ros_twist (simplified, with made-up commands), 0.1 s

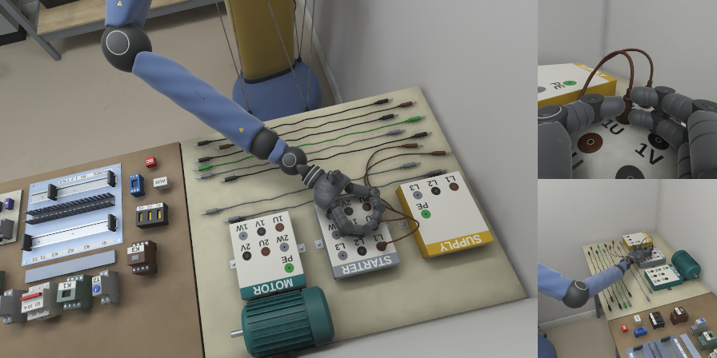R 1070 -44 73, 85 52 -8, 52 -85 10, 4, tips 0 -14 159, 15 12 159, -15 12 160. Camera 1202 -291 846, -40 4 -92, 31 95 -9

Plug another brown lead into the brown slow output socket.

twist: {linear: {x: 0.004, y: -0.001, z: 0.017}, angular: {x: 0.00, y: 0.00, z: 0.00}}
gripper: {position: 0.004}
thumb: {thumb_x: 0.000, thumb_y: -0.031, thumb_z: 0.010}
index: {index_x: 0.000, index_y: 0.019, index_z: 0.010}
middle: {middle_x: 0.000, middle_y: 0.020, middle_z: 0.010}
